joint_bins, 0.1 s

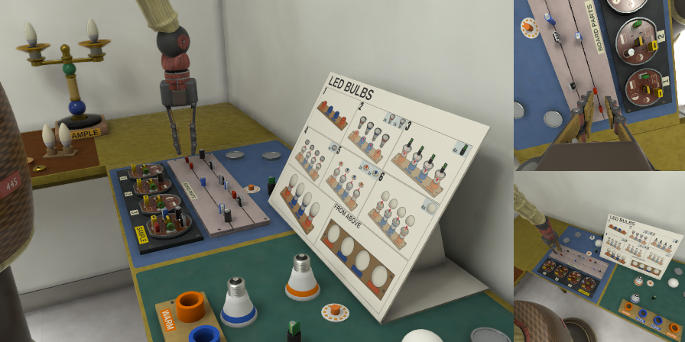R joints -54 44 38 73 0 25 130, 380 489 854, 0 0 -100, -97 -25 0, 23. Torso joints 408. Base. Camera 735 -705 1286, -13 91 -39, 99 11 -6

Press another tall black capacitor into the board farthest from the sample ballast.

127 135 123 119 127 135 131 45 128 128 128 128
